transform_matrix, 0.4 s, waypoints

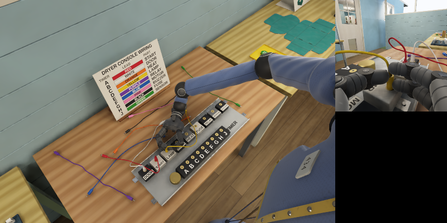R 576 -180 59, -23 97 -8, 97 22 -6, 1, tips 0 -15 159, 15 5 160, -15 13 161. Base. Camera 307 243 1031, 31 -52 -80, -87 -49 -2
matrix: 0.044 0.973 -0.227 0.576 0.090 0.222 0.971 -0.180 0.995 -0.063 -0.078 0.059; gripper: 0.001; thumb: 0.000 -0.015 0.159; index: 0.015 0.005 0.160; middle: -0.015 0.013 0.161
base: 0.000 0.000 0.000

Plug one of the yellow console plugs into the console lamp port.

matrix: 0.046 0.973 -0.226 0.575 0.090 0.221 0.971 -0.181 0.995 -0.064 -0.077 0.058; gripper: 0.041; thumb: 0.000 -0.035 0.160; index: 0.015 0.031 0.160; middle: -0.015 0.031 0.160
